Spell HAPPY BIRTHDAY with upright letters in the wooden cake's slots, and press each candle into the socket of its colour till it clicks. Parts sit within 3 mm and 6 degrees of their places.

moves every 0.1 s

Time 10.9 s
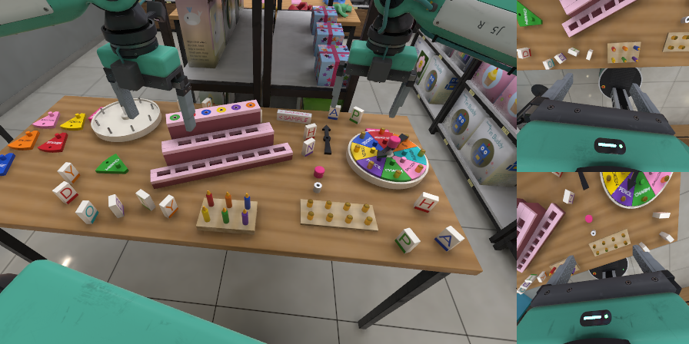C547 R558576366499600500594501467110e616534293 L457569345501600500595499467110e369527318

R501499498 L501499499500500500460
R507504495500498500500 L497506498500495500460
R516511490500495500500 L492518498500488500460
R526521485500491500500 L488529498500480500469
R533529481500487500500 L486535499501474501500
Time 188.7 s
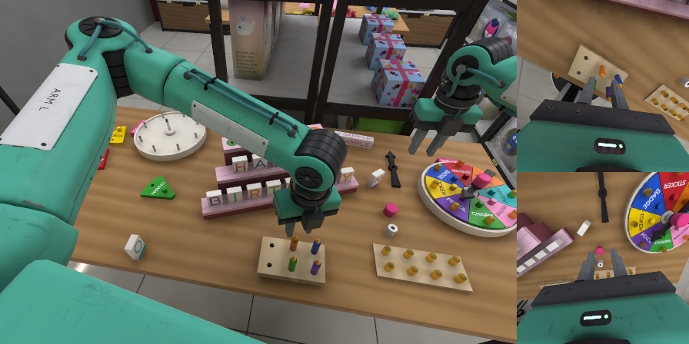C547 R599602358500600500598500482030e638554274 L522620314500600500598500519030e441542354

L499507498
L499504499
hold
hold
hold
L499508499
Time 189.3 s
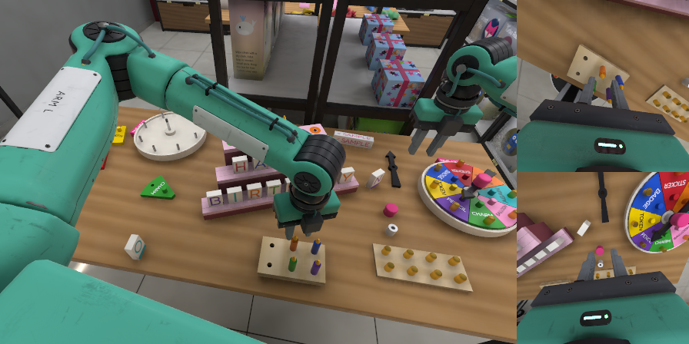C547 R599602358500600500598500482030e638554274 L522621314500600500598500519030e441544354

L499517499
L499523499
L499523499
L499521499
L499516499
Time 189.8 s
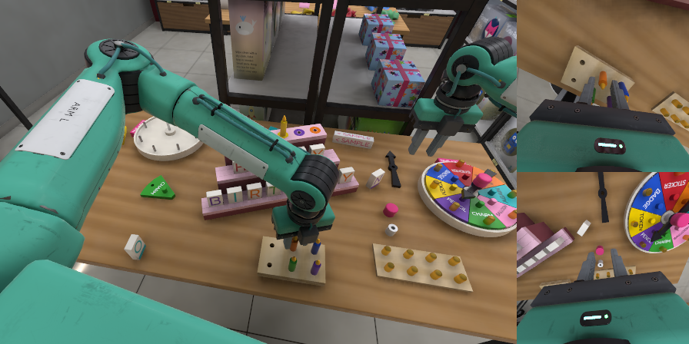C547 R599602358500600500598500482030e638554274 L522631314500600500598500519030e442552354

L499511499
L499506500
hold
L499500499
hold
hold
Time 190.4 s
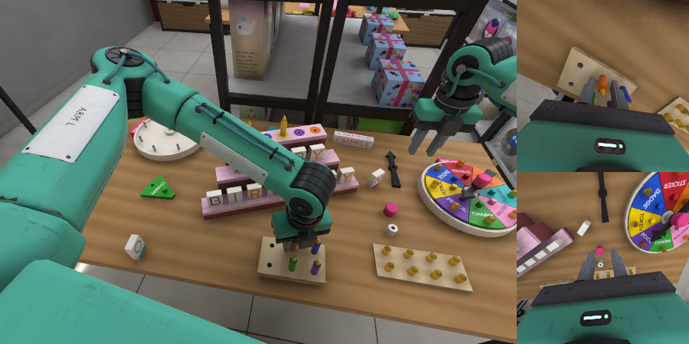C547 R599602358500600500598500482030e638554274 L522636314500600500598500519030e443554354

L500499499500500500470
hold
hold
hold
L499497500
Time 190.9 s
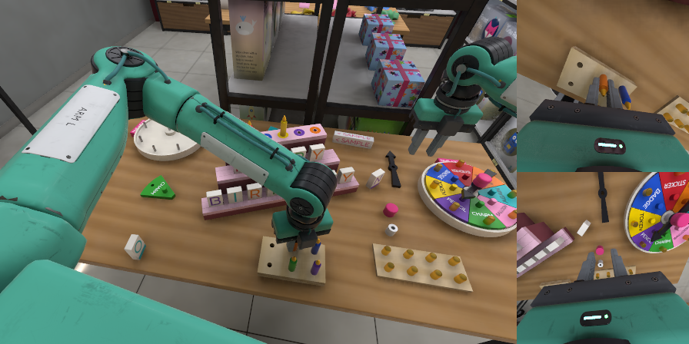C547 R599602358500600500598500482030e638554274 L522636314500600500598500519014e443554354

L499489500e498491500
L500479501
L503471512
L506468524
L508469534
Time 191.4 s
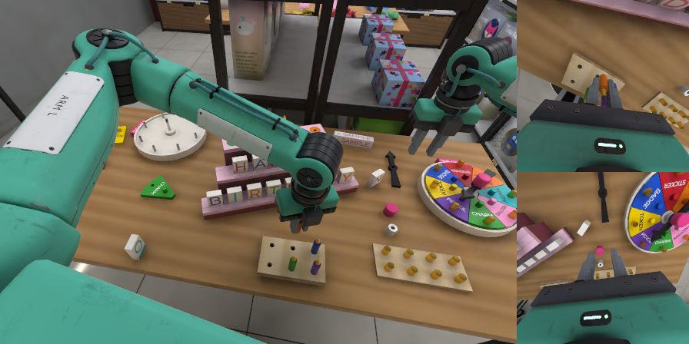C547 R599602358500600500598500482030e638554274 L523625319500600500598500519014e441547354

L510470540
L510472543e498486498
L510474543e501487498
L511474544
L511476545
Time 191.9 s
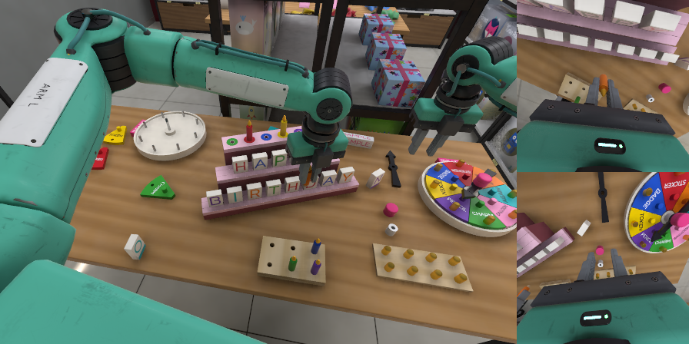C547 R599602358500600500598500482030e638554274 L531609345500600500598500519014e439540353

L512477546
L512478546
L512478546e515494499
L511479546e519494499
L511482545e522499499
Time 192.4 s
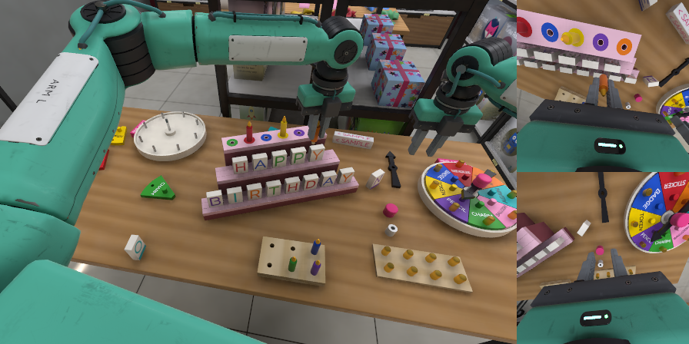C547 R599603358500600500598500482030e638554274 L538598371500600500598500519014e446537352

L511485544e526502499
L509491535e523502498
L506498524e518505499
L502505512e511507500
L500508503e504506500
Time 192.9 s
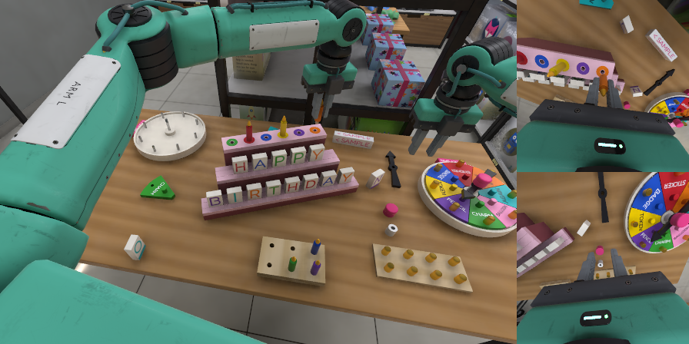C547 R599602358500600500598500482030e638554274 L542597385500600500598500519014e455538352

L499508500
L499505499
L499503499
hold
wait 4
L498498499
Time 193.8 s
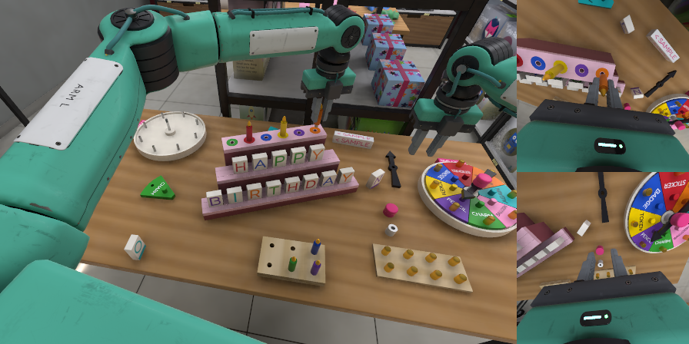C547 R599602358500600500598500482030e638554274 L543599385500600501598500519014e455539352

hold
hold
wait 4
L499501498
L499503497
L498505498
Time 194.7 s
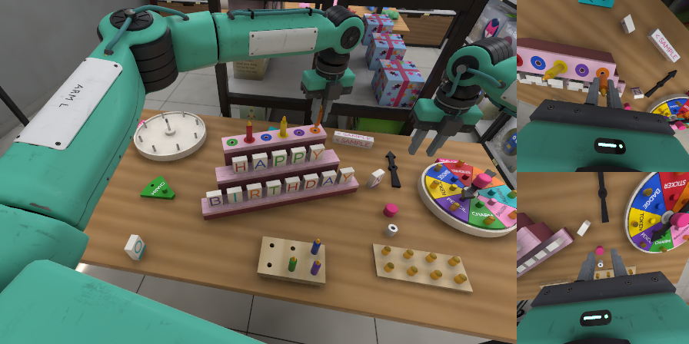C547 R599602358500600500598500482030e638554274 L542600384500600501598500519014e455540352

L498506499
L499506499
L499505499
L499503498
hold
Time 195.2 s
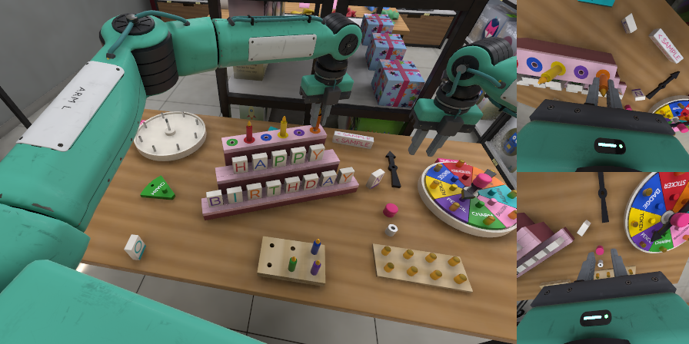C547 R599602358500600500598500482030e638554274 L542602384500600501598500519014e454541352

hold
L499500499
L499501499
L499504499
L499508499
L499509499
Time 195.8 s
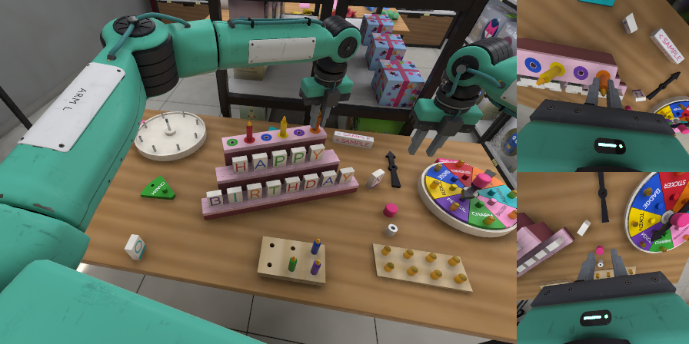C547 R599602358500600500598500482030e638554274 L542604385500600501598500519014e455542352

L499510499
L499507499499500500500
hold
L499503499
L499500499
hold
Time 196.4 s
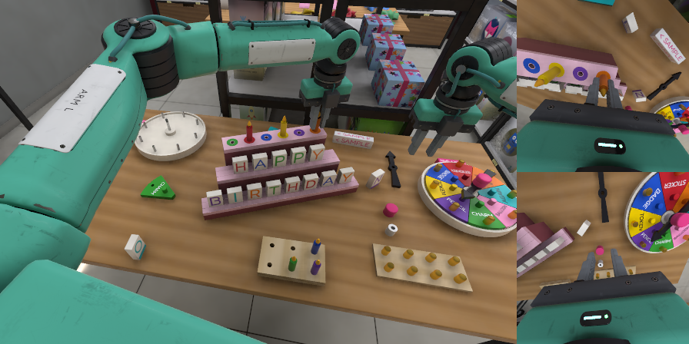C547 R599602358500600500598500482030e638554274 L542604385500600501598500519014e455543353

hold
hold
L499500499500500500516
hold
hold
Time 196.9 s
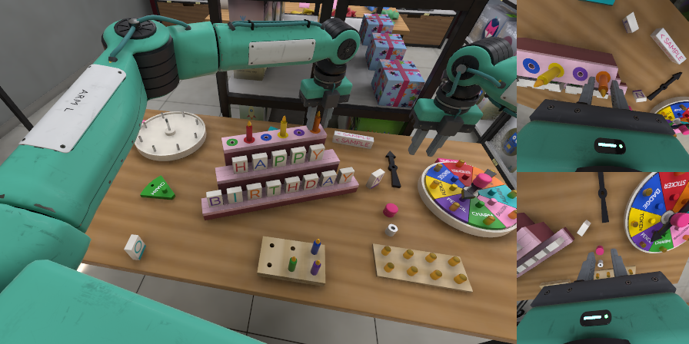C547 R599602358500600500598500482030e638554274 L542605384500600500598500519030e454543352

hold
R504499497500501500500 L499491499
R514499494500503500500 L499479499e503489498
R521499492500504500500 L499470498
R521499491500504500500 L500467496
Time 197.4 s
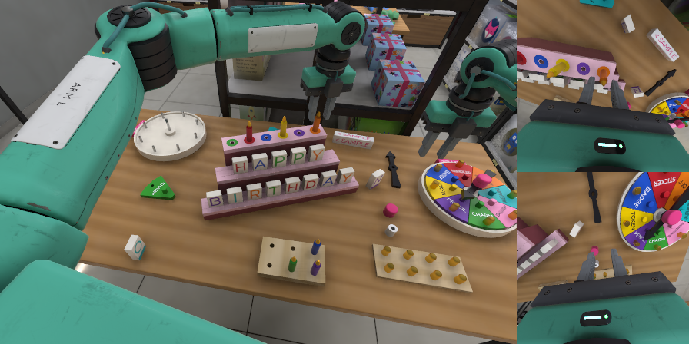C547 R604602356500600500598500479030e641554270 L542598384500600500598500519030e454538352

R515499494500503500500 L499473488
R506499497 L496483473
L494494460e486491499
L494501451
L495506447
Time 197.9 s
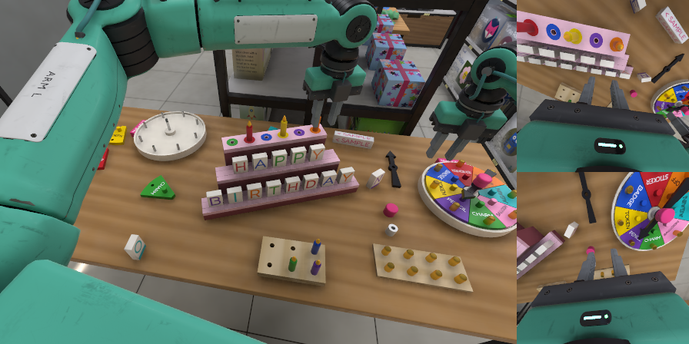C547 R608602355500600500597500476030e642554268 L540590366500600501598500519030e449532351

L495510446
L495513447e494502501
L495516448e498500500
L495518449
L495520449
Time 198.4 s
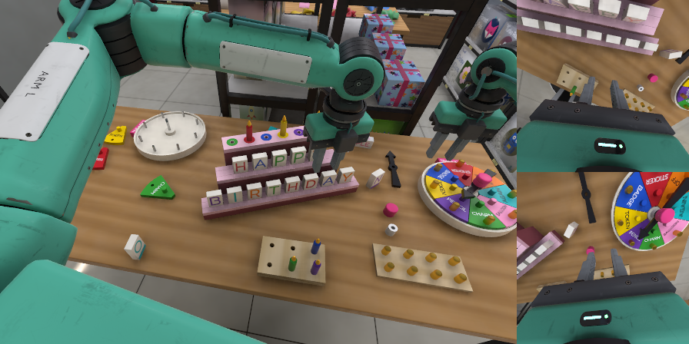C547 R608602355500600500597500476030e642554268 L537599338500600501598500519030e445532352

L495522450
L495524452
L496528456
L496532462500500500500e514513502
L497530471
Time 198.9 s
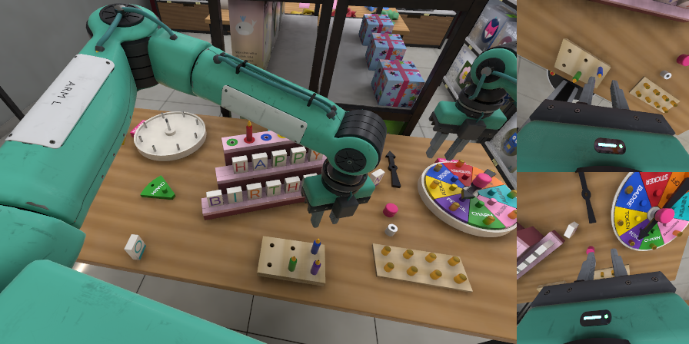C547 R608602355500600500597500476030e642554268 L534614314499600500598500519030e451538352

L497524484
L498517493
L499511498
L499505500
L499502500
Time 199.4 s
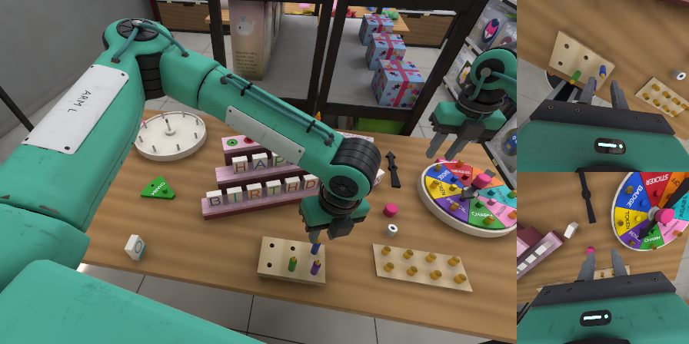C547 R608603355500600500597500476030e642554268 L534621312499600500598501519030e454543353

L499501500
hold
hold
hold
L499508499
L499517499
